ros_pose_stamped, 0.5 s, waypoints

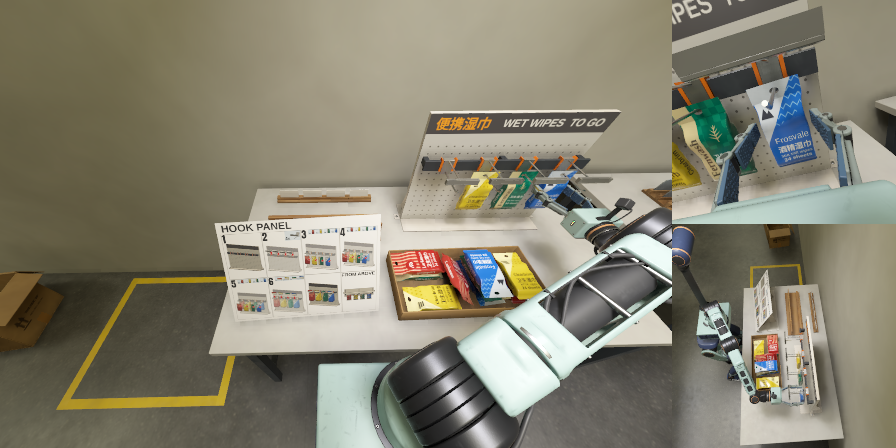R 577 -573 205, 100 -1 -10, -1 -100 0, 87. Base. Camera -2 134 716, 66 -1 -75, -2 -100 0
pose: {position: {x: 0.5773, y: -0.5731, z: 0.2050}, orientation: {x: 0.741, y: -0.002, z: 0.672, w: 0.002}}
gripper: {position: 0.0874}
base: {forward: 0.0000, left: 0.0000, turn_left: 0.000}

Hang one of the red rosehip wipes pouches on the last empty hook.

pose: {position: {x: 0.5343, y: -0.5731, z: 0.2092}, orientation: {x: 0.743, y: -0.001, z: 0.670, w: 0.002}}
base: {forward: 0.0000, left: -0.0001, turn_left: 0.000}
